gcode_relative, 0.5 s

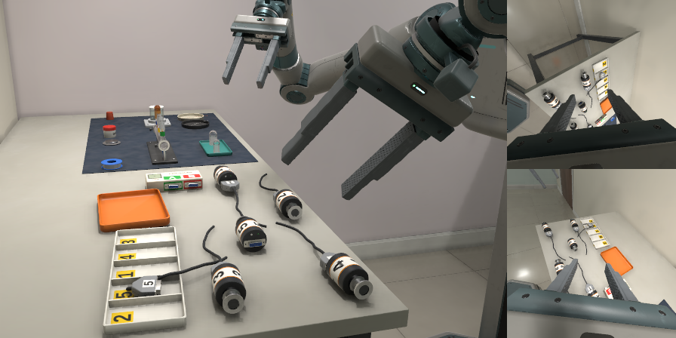R 572 -286 266, 53 51 -68, 73 -68 6, 66. L 700 256 236, 36 -54 -76, 82 -22 54, 78. Camera 1010 756 421, -39 -87 -30, -91 40 1

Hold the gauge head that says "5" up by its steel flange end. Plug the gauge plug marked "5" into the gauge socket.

T1 G91 G1 X29.0 Y63.5 Z-70.9 A-5.0 B4.3 C11.9 S36.5
T2 G91 G1 X54.8 Y-64.2 Z-51.6 A18.9 B-4.2 C-26.5 S51.6
